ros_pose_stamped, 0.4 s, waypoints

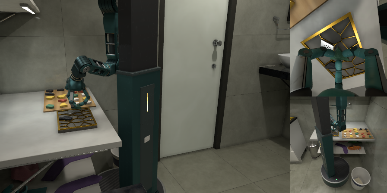R 110 234 58, 1 0 -100, -100 -3 -1, 24, tips 0 -20 136, 17 10 136, -18 10 137. Base. Camera -887 925 470, 59 -75 -29, -78 -62 1
pose: {position: {x: 0.1100, y: 0.2343, z: 0.0581}, orientation: {x: -0.719, y: 0.695, z: -0.005, w: 0.004}}
gripper: {position: 0.0241}
thumb: {thumb_x: 0.0000, thumb_y: -0.0201, thumb_z: 0.1359}
index: {index_x: 0.0173, index_y: 0.0100, index_z: 0.1364}
middle: {middle_x: -0.0182, middle_y: 0.0105, middle_z: 0.1367}
base: {forward: 0.0000, left: 0.0000, turn_left: 0.000}

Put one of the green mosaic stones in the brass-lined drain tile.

pose: {position: {x: 0.0110, y: 0.2753, z: 0.0564}, orientation: {x: -0.846, y: 0.534, z: -0.001, w: 0.001}}
gripper: {position: 0.0094}
thumb: {thumb_x: 0.0000, thumb_y: -0.0162, thumb_z: 0.1338}
index: {index_x: 0.0112, index_y: 0.0060, index_z: 0.1324}
middle: {middle_x: -0.0103, middle_y: 0.0066, middle_z: 0.1323}
base: {forward: 0.0001, left: 0.0000, turn_left: 0.000}
